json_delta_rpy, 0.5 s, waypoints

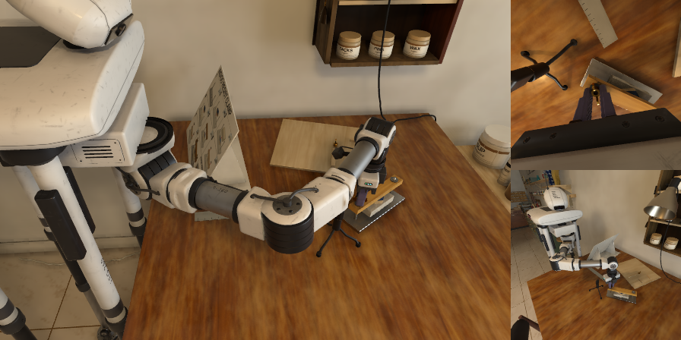R 778 56 895, 0 1 -100, 26 96 1, 15. Base. Camera 444 -659 1616, 4 76 -65, 100 -5 0

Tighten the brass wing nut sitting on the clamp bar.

{"arm": {"position": {"x": 0.1, "y": 0.2, "z": -0.1}, "rotation": {"roll": -0.7, "pitch": 0.5, "yaw": -62.8}, "grip": 0.01}, "base": {"forward": -0.2, "left": 0.1, "turn_left": 0.0}}
